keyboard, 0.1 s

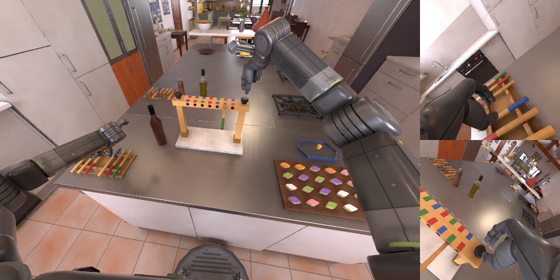R 154 269 572, 0 100 0, 1 0 100, 20, tips 15 29 124, 24 64 125, 7 65 126, -10 40 66, -21 39 60. L -505 531 427, -19 98 3, 97 19 -15, 20, tips 15 -29 124, 24 -64 126, 6 -64 125, -10 -40 66, -22 -39 59. Base. Head 4 45. Camera 604, 0 71 70, 100 0 0

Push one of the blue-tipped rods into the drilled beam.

R> x1 L> d1 f12 s1
